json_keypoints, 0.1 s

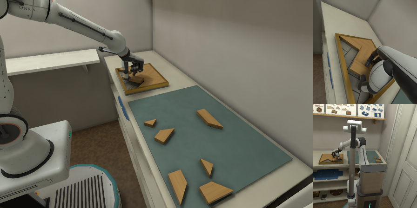R 579 345 891, 0 1 -100, 72 70 1, 22, tips 24 37 155, 24 95 157, 9 64 89, -14 60 80, -31 59 73. Base. Camera 398 -493 1326, 31 73 -61, 92 -39 0
{"arm": {"points": [579.4, 344.3, 1011.3, 564.5, 330.9, 891.2, 594.3, 359.9, 891.5], "thumb": [23.9, 36.7, 155.1], "index": [23.8, 95.3, 157.1], "middle": [9.1, 63.9, 88.7], "ring": [-14.1, 59.9, 79.6], "little": [-30.9, 59.1, 72.6]}, "base": [0.0, 0.0, 0.000]}

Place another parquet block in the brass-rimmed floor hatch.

{"arm": {"points": [579.2, 344.4, 1005.2, 569.8, 336.4, 885.1, 588.6, 354.6, 885.3], "thumb": [24.9, 51.5, 149.8], "index": [25.9, 81.3, 151.4], "ring": [-14.3, 60.3, 79.1], "little": [-30.3, 59.0, 72.7]}, "base": [0.1, -0.1, 0.000]}
